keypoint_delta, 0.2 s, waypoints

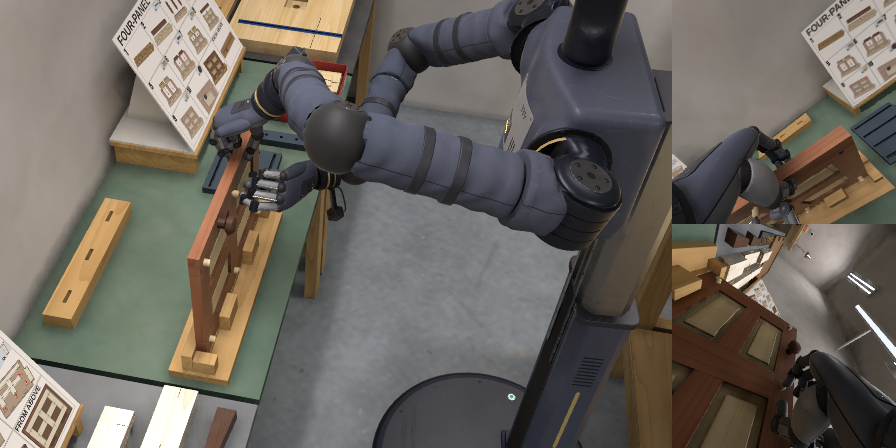R -114 1043 1119, -99 -1 13, -12 -18 -98, 9, tips 17 30 106, 18 64 108, 6 43 72, -10 41 62, -22 40 57. L -121 1023 1191, 0 100 0, 98 0 -18, 14, tips 15 -30 124, 24 -59 126, 6 -60 125, -10 -43 56, -22 -42 51. Camera 2125, 4 71 71, 100 -5 0

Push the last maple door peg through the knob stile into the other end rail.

R495501503500499502500498493t501500500i500499500m500500500r500500501l500500500 L499500500489500503516501498t502482494i498512496m499507497r500500500l501501501
